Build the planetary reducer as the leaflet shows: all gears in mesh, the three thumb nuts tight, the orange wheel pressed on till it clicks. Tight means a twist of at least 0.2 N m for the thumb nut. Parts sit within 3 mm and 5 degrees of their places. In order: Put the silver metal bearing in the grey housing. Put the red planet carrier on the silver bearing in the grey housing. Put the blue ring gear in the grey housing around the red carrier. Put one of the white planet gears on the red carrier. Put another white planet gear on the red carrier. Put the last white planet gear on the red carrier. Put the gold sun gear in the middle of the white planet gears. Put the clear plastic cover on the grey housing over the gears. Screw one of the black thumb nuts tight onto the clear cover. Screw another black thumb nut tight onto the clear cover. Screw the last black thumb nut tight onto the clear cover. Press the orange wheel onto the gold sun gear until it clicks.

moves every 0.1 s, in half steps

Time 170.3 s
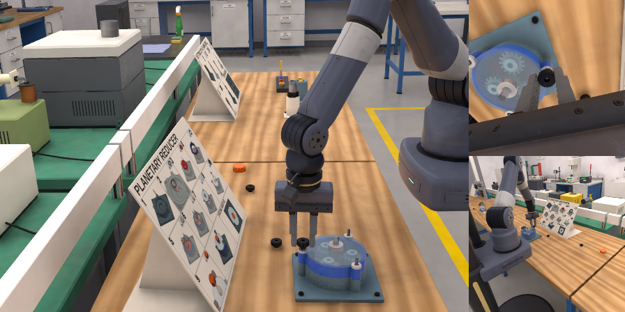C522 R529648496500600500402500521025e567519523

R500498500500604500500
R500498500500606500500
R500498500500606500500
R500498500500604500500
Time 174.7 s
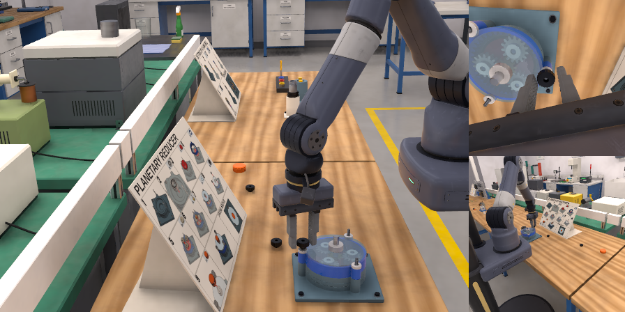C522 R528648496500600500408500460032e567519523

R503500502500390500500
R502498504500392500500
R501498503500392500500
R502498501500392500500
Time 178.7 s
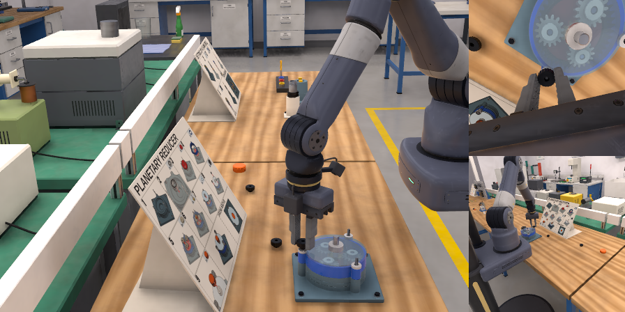C522 R529648496500600500582500443028e567519523

R502498501500392500500
R501500503500392500500
R501500503500390500500
R502498501498390499500
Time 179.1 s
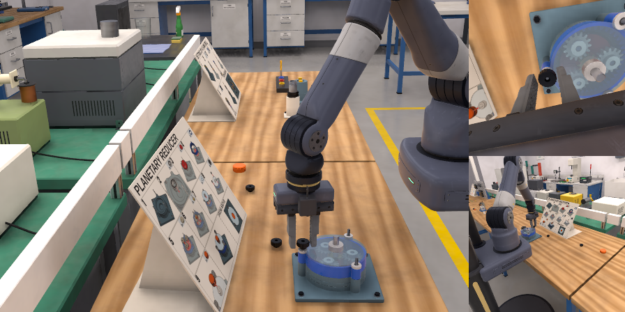C522 R528648497500600500598500522031e567519523

R502498501498390499500
R501498503500392500500
R501500503500392500500
R502500501500392500500
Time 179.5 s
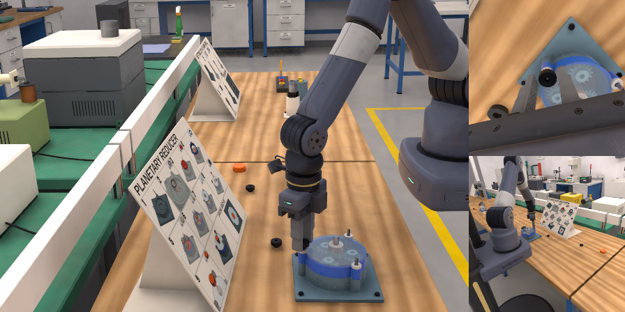C522 R528648496500600500549500587031e567520523

R502498501500392500500
R502498501500390500500
R501498503498392499500
R501498503498390499500
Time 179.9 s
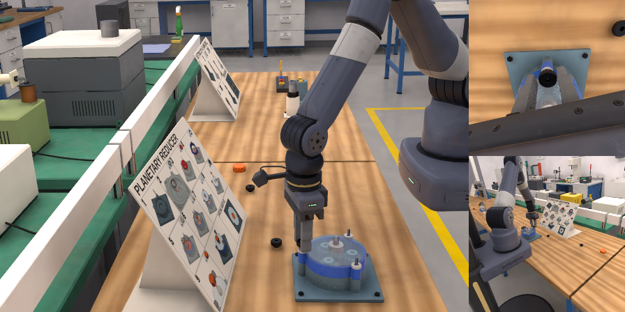C522 R529648496500600500469500595031e567520523

R501498503500390500500
R503498502499392502500
R503498502499392502500
R501498503500390500500
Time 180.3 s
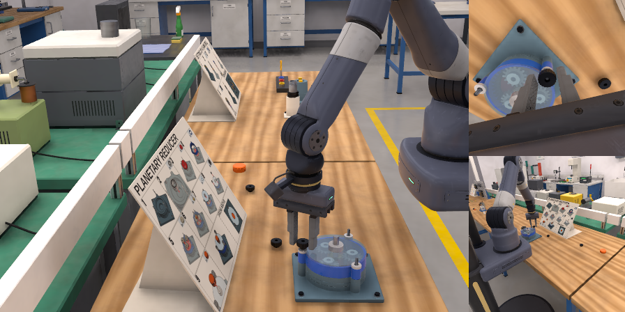C522 R529648496500600500413500550031e567519523

R499500502500392500500
R502500501500392500500
R503498502500392500500
R501498503500390500500
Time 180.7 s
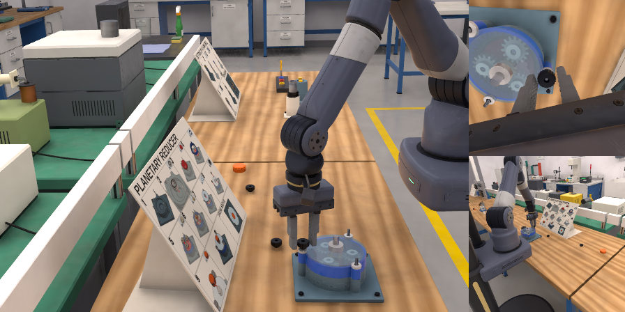C522 R529648496500600500408500460031e567519523

R501498503500390500500
R502498501500390500500
R502498501498392499500
R501498503498392499500
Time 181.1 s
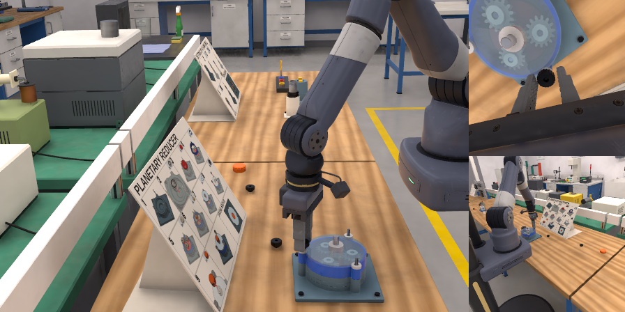C522 R529648496500600500468500405031e567520523

R501500503499392502500
R502498501499408502483
R502498501500484500500
R501498503500566500500
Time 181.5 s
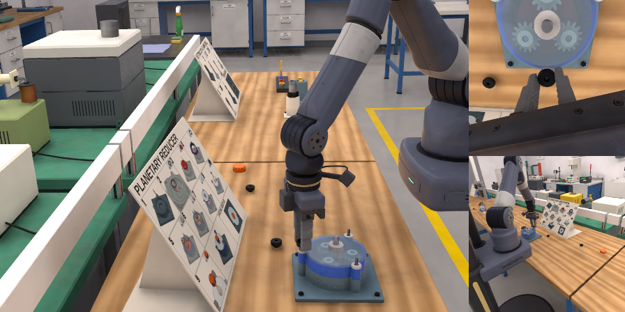C522 R529648497500600500526500403025e567520523

R502498501500602500500
R502498501500610500500
R502498501500610500500
R500498500500612500500
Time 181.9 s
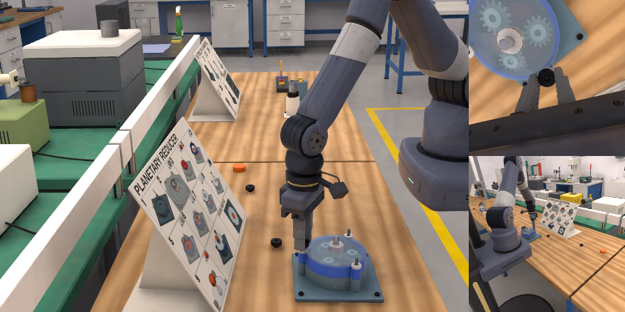C522 R529648497500600500444500417024e567519523

R500498500500610500500
R500498500500610500500
R500498500500608500500
R500498500500608500500
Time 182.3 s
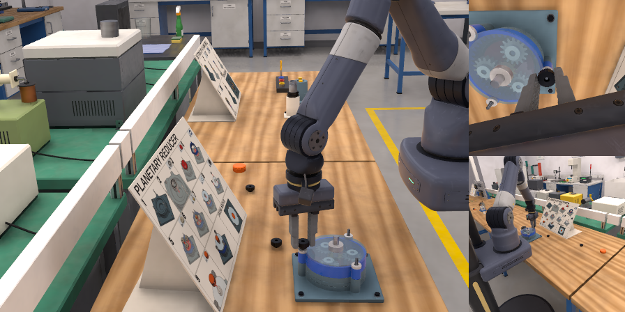C522 R529649497500600500401500486024e567519523

R500498500500610500500
R500498500500610500500
R500498500500610500500
R500498500500610500500
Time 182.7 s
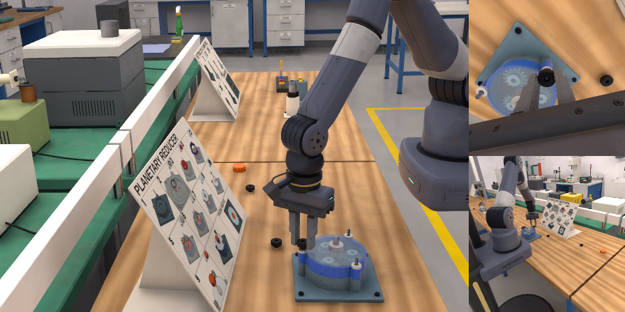C522 R529649497500600500423500563024e567519523

R500498500500610500500
R500498500500608500500
R500498500500610500500
R500498500500610500500
